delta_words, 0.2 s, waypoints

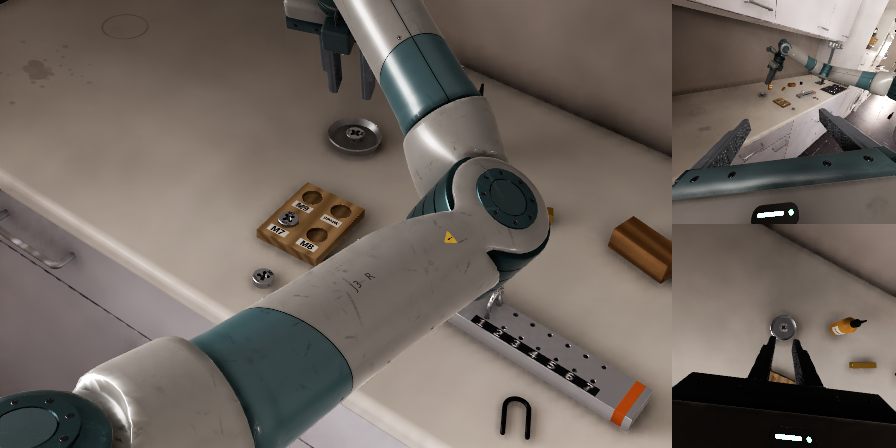R 61 696 993, 11 93 36, 96 -1 -28, 31. L -564 531 793, 95 27 12, 20 -28 -94, 128. Camera 1727, 4 68 73, 100 -6 0

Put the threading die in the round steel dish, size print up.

R left 3 up 10 near 7 tipnear 1 L right 0
